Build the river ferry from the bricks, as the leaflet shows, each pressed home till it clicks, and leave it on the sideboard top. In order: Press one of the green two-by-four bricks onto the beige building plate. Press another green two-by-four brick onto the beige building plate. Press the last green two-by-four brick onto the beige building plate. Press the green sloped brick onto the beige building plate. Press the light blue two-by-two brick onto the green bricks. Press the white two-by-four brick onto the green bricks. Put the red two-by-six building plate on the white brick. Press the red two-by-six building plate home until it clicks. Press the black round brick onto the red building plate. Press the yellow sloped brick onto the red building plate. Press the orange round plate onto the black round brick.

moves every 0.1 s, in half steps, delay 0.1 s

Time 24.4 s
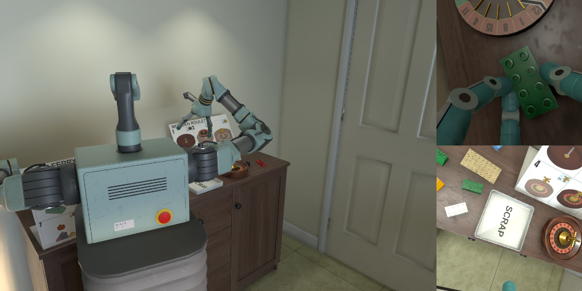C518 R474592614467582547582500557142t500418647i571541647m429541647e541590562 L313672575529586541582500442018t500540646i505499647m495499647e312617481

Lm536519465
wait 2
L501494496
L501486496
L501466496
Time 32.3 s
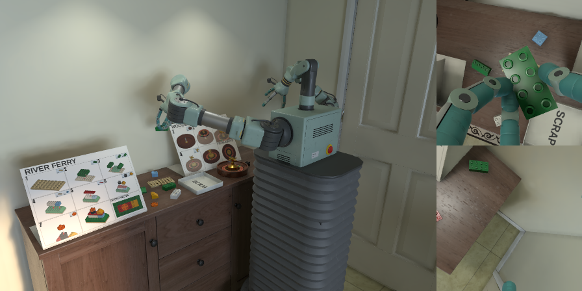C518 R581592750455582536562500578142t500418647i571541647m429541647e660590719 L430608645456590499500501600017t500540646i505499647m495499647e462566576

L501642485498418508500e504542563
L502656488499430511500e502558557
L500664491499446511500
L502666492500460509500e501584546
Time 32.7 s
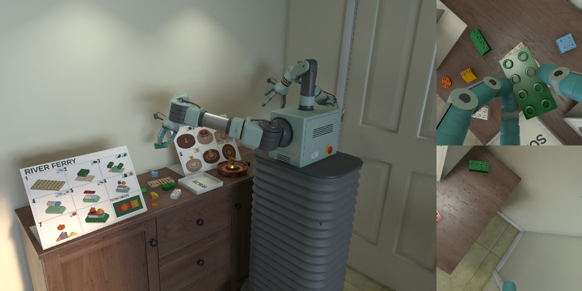C518 R581592750455582536562500578142t500418647i571541647m429541647e660590719 L430632643457588479459501591017t500540646i505499647m495499647e463574585

L501658494501474507500e502584539
L501642494500484504500
L502614496
L502586496
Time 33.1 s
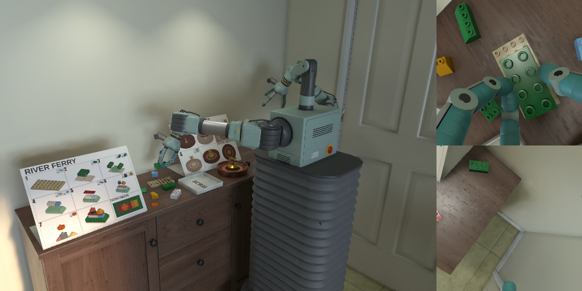C518 R581592750455582536562500578142t500418647i571541647m429541647e660589719 L430657642457586473448500585017t500540646i505499647m495499647e463587590

L502552496
hold
hold
hold
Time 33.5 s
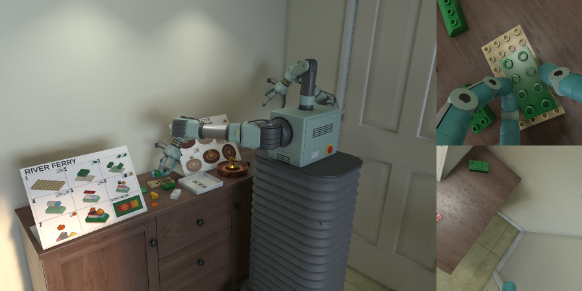C518 R581592750455582536562500578142t500418647i571541647m429541647e660590719 L430664642457586473448500585017t500540646i505499647m495499647e463591590

hold
L493502496
L485508494501498498500
L485516494
L491522495
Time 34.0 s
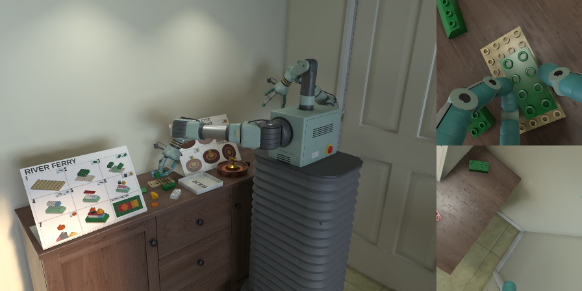C518 R581592750455582536562500578142t500418647i571541647m429541647e660590719 L428665641458586473447500585017t500540646i505499647m495499647e463592590

L496524498
L499524497
L499518497
L501514498
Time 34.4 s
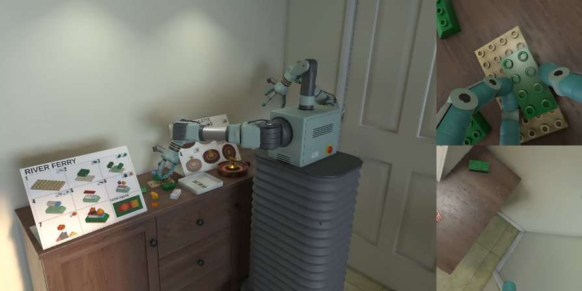C518 R581592750455582536562500578142t500418647i571541647m429541647e660590719 L427669641458587473447501585017t500540646i505499647m495499647e464595591

hold
hold
Lt500470489
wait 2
L502502496
L502508496
L502512496
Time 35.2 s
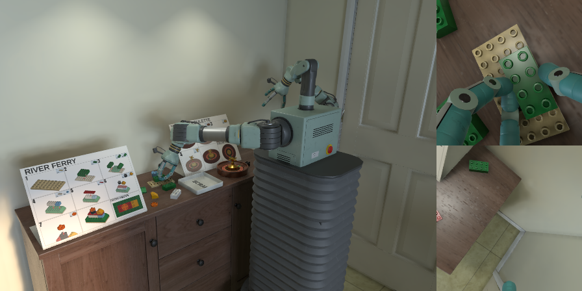C518 R581592750455582536562500578142t500418647i571541647m429541647e660590719 L427670642458587473447500585017t500540646i505499647m495498647e464596591

L502516496
L500520496
L500524496
L500528496
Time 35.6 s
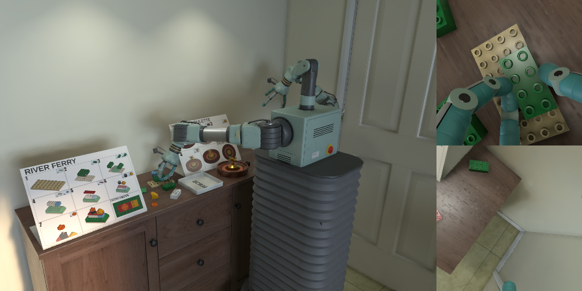C518 R582592750455582536562500578142t500418647i571541647m429541647e660590719 L427671642457586474447499584017t500539646i505498647m496498647e464596591

L500532496
L500532496
L500536496
L500540496
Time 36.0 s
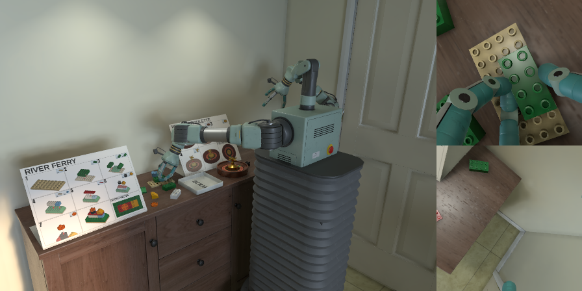C518 R582592750455582536562500578142t500418647i571541647m429541647e660590719 L427672642456586474446498584017t500539646i506498647m496498647e464598592

L496502498500500500500
L497500496497502496500
L497500496497502496500
L500502496
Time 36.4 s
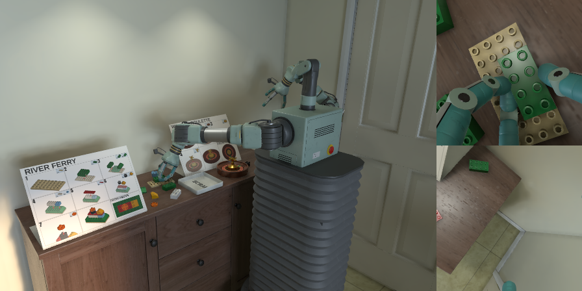C518 R581592750455582536562500578142t500418647i571541647m429541647e660590719 L427672642457586474446498584017t500539646i506498647m497498646e464597592

hold
hold
L503500495496502498500
L501494494
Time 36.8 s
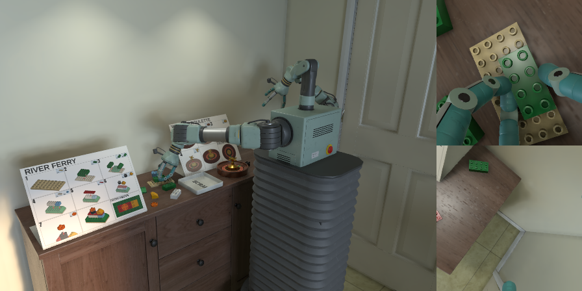C518 R581592750455582536562500578142t500418647i571541647m429541647e660590719 L427672642457586474447499584017t500539646i506498647m497498647e464597592

L492480494
L479468493499502497500
L462464491500518496500
L451474490502536492500
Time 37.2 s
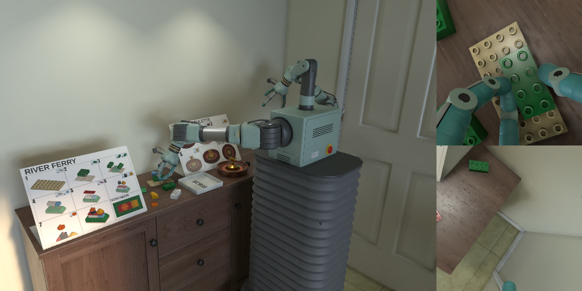C518 R581592750455582536562500578142t500418647i571541647m429541647e660590719 L425669642458587473448501585017t500539646i506498647m496498647e464594591

L452484489503558490500
L460494490506572489500
L469498491505580491500
L476502490505582494500
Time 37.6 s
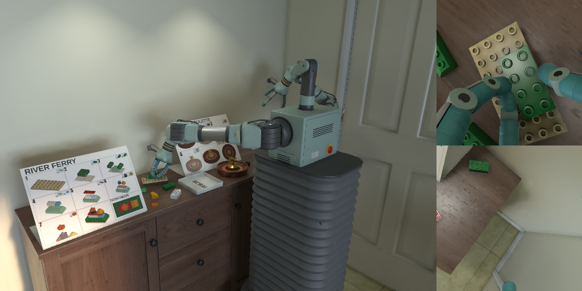C518 R581592750455582536562500578142t500418647i571541647m429541647e660589719 L418667641456589488477501597017t500539646i506498647m496498647e461593580

L480502492505582498500
L481504493505582503500
L484508492505580507500
L486510493504572509500
